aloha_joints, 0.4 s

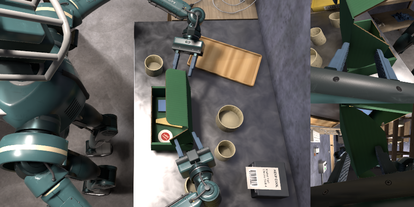R joints 62 47 -60 81 -44 79 -92, 481 -134 1037, -21 90 -39, -93 -31 -21, 52. L joints 86 46 -98 76 -21 74 -110, 487 128 1034, -27 -88 -39, -90 38 -23, 52. Torso joints 417. Base. Camera 363 -421 1971, 2 41 -91, 100 -3 1
[1.506, 0.807, -1.717, 1.320, -0.361, 1.297, -1.922, 0.47, 1.083, 0.826, -1.047, 1.418, -0.774, 1.372, -1.614, 0.48, 0.417, 0.000, 0.000, 0.000]

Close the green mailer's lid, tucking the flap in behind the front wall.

[1.490, 0.786, -1.705, 1.393, -0.380, 1.203, -1.917, 0.47, 1.068, 0.818, -1.068, 1.507, -0.811, 1.270, -1.604, 0.48, 0.420, 0.000, 0.000, 0.000]
